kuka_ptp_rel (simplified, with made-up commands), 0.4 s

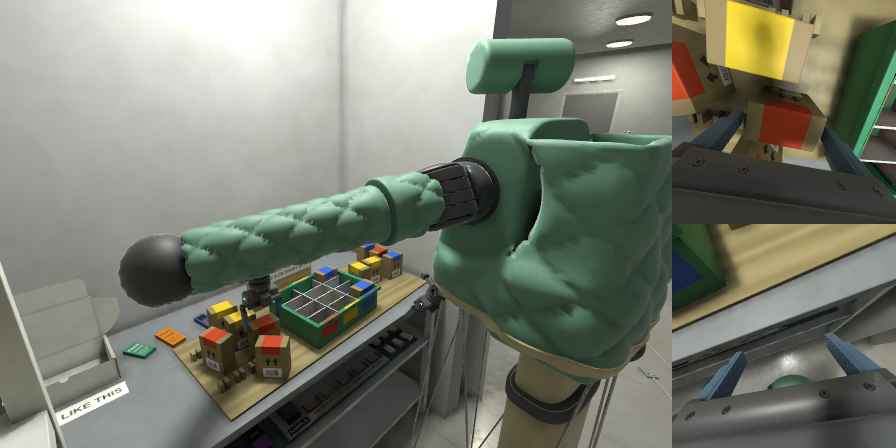R joints -31 11 -27 135 -21 -71 28, 383 -97 37, 57 0 -82, 0 -100 0, 110. L joints 64 78 -94 118 70 -68 49, 561 476 130, 0 0 -100, 8 -100 0, 109. Torso joints 862. Base. Camera -340 812 769, 78 -55 -31, -58 -81 -1

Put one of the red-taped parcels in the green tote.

L: PTP_REL {A1 -0.11, A2 -0.04, A3 -0.08, A4 0.14, A5 -0.64, A6 0.09, A7 0.44}
L: GRIP(86.7)
